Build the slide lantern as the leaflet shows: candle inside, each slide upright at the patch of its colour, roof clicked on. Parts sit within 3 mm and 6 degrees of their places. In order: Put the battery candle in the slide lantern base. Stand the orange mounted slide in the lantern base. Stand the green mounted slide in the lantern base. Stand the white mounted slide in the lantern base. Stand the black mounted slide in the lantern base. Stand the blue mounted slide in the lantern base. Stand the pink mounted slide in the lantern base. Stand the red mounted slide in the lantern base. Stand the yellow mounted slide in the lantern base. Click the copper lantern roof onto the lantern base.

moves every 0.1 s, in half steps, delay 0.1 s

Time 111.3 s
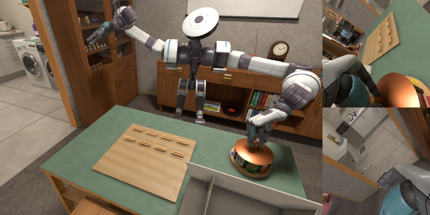C532 R401544520449536422433540562119t521486652i530630654m506630655e419542647 L607631387495593465600507502005t521462652i524429654m509445579e705590490

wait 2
L500522494
L501514496e505498505
L501506498
L502500501
L501496502
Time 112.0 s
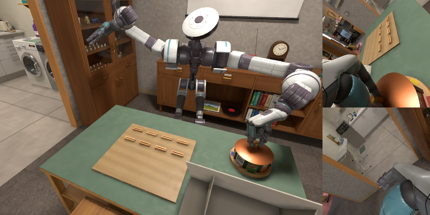C532 R401544519449536422433540563119t521486652i530630654m506630655e419542647 L607631387495594465600506502005t521462652i524429654m509445579e705589490

L501494504
hold
hold
L499494502
hold
Lt501492498i501508497m500499500
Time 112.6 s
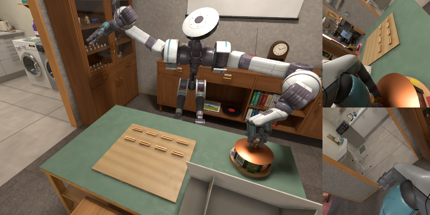C532 R401544518449536422433540563119t521486652i530630654m506630655e419542647 L607631387494594466600507502005t521462653i524429654m509445579e705589491

L500498500t500497499i500503499m500499500
L500502500t500501500i500499500m500501500
L500502500m500501500
Lt500501500i500499500
Lt500501500i500499500
Lt500503500i499497500
L500500500t500507500i498490500m500500502
L500496500t500509500i498487500m500500505
L500478500t500511500i498486500
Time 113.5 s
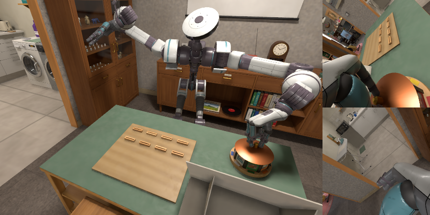C532 R401544519449536422433540563119t521486652i530630654m506630655e419542647 L607631387494594465600507502012t521467653i524424655m509445579e705589491

L499456502t501507500i499491500m500500509
L501430513t500503500e501474502
L503416528t501499500m500500507e511464513
L505420551m500500503
L506442566m500500503
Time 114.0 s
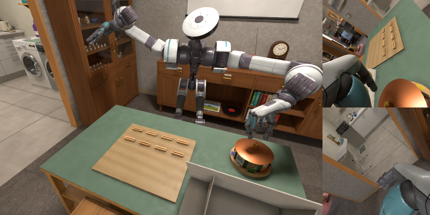C532 R401544518449536422433540563119t521486652i530630654m506630655e419542647 L607618390494594465600507502028t521476653i522410655m509446590e706584492

L505464559
L503478542
L503490521
hold
hold
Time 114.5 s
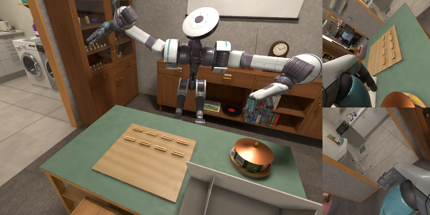C532 R401544519449536422433540563119t521486652i530630654m506630655e419542647 L608608402494593465600507502027t522475653i522409655m509446593e712582498

hold
hold
hold
hold
hold
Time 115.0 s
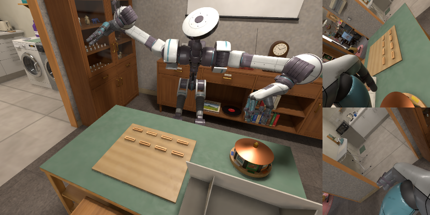C532 R401544519449536422433540563119t521486652i530630654m506630655e419542647 L608608402494594465600507502027t522475653i522409655m509446593e712582498

hold
hold
hold
hold
hold
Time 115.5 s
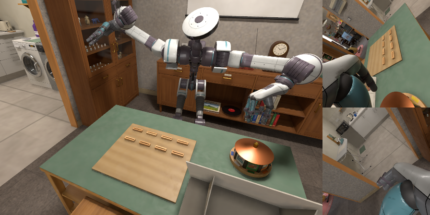C532 R401544519449536422433540563119t521486652i530630654m506630655e419542647 L608608402494594465600507502027t522475653i522409655m509446593e712582498

done
